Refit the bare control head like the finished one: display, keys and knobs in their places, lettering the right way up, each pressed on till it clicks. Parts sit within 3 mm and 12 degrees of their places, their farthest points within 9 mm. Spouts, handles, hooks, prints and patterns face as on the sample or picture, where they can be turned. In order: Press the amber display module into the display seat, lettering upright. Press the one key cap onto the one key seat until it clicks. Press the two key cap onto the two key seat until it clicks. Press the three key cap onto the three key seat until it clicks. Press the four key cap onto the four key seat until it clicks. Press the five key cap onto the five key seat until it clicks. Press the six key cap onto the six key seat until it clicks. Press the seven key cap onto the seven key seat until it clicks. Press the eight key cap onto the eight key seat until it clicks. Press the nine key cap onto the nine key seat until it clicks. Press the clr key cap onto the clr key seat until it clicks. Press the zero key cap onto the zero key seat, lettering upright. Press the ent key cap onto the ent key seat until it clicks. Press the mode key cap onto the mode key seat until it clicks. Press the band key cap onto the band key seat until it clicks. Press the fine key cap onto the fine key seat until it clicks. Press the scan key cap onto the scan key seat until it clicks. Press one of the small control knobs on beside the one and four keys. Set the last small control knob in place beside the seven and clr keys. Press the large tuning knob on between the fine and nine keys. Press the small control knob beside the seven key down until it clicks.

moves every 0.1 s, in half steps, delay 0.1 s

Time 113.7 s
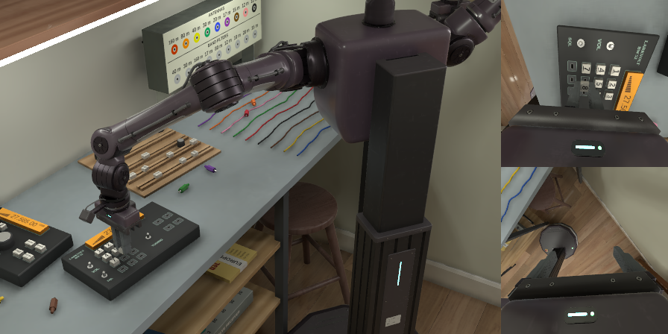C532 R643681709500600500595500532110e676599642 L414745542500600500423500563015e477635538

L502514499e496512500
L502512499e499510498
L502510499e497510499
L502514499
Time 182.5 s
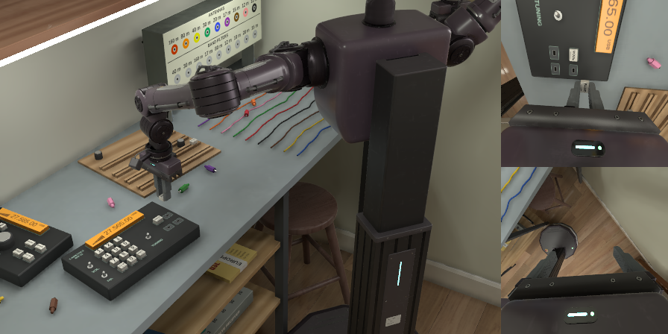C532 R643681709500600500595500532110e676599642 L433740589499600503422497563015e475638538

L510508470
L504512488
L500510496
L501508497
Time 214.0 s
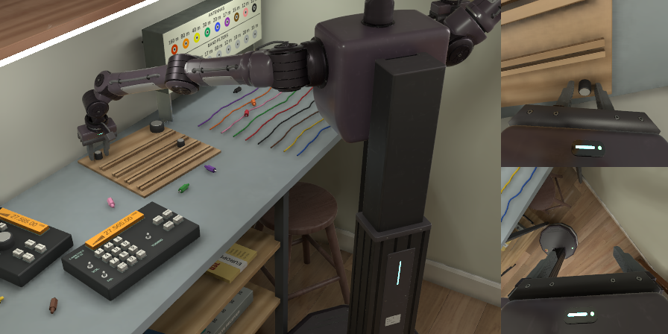C532 R643681709500600500595500532110e677600641 L368757675485596523416500446039e449668629

hold
hold
hold
hold
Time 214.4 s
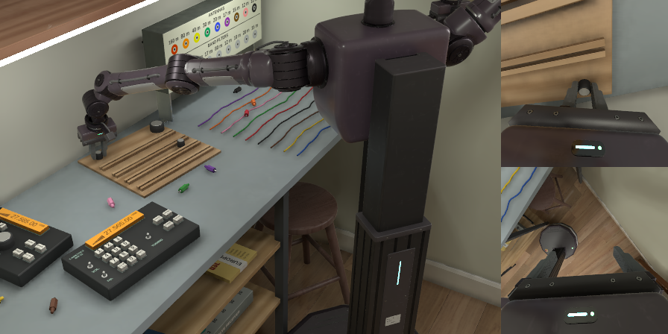C532 R643681709500600500595500532110e677600641 L368757675485596523416500446024e449668629

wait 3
L505492496
L505484496
L504468494
L506450489
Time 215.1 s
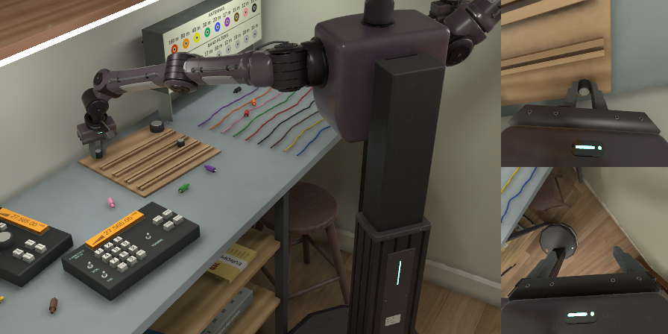C532 R643681709500600500595500532110e677600641 L368755674485596523416500445024e448666628

L509438473500498500500
L513434455
L517444432499496498500e478450403
Re498498507 L521458410499494498500e488466389
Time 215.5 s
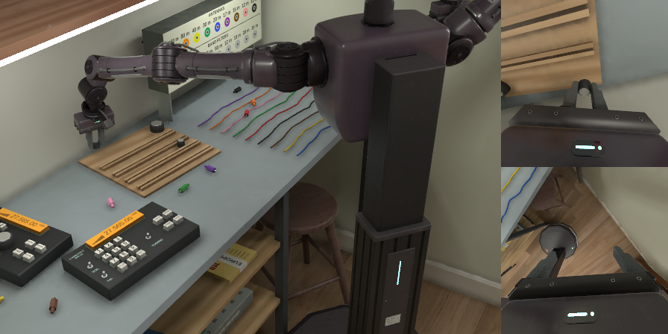C532 R643681709500600500595500532110e677600641 L369742667484596523417500444024e443655615

L527474391499492498500
L525482381502492499500
L527490374500492500500
L528490372500492500500
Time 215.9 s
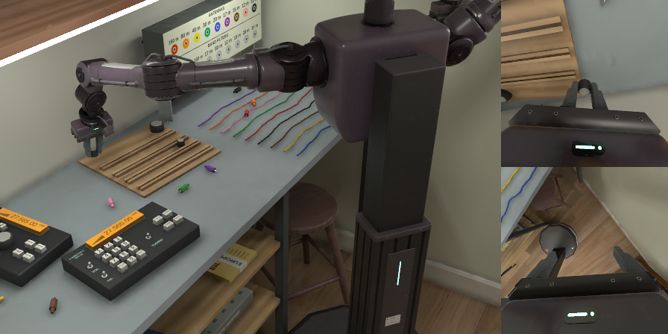C532 R643681709500600500595500532110e677599642 L374737646484596522420500440024e442652586

L528492372500492500500
L527494370499492498500e549530409
L527496370499492498500e556530417
L528498372500492500500e557526425
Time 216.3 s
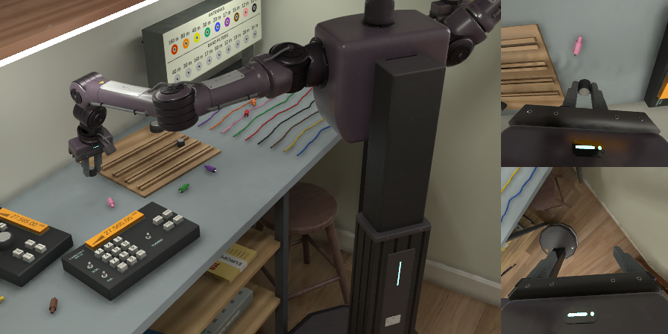C532 R643681709500600500595500532110e676600642 L379736617482596521424500435024e452658562

L529500369500492500500e555502432
L529502369500492500500e551470438
L527502370500492500500e550468447
L525502370500492500500e554486456
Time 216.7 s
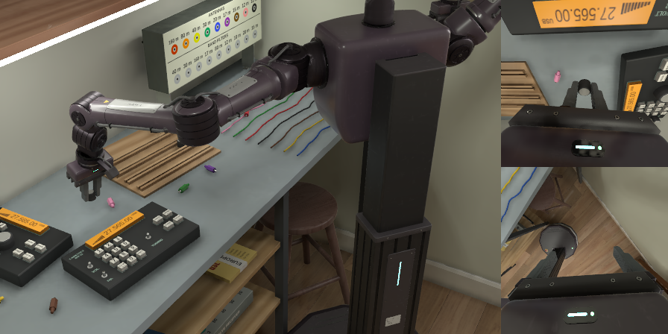C532 R643681709500600500595500532110e676600642 L385736584481596520428500430024e464658545

L526504372500492500500e546492463
L527506370500492500500e544494468
L526508377500492500500e534494476
L524510388498492501500e528496483
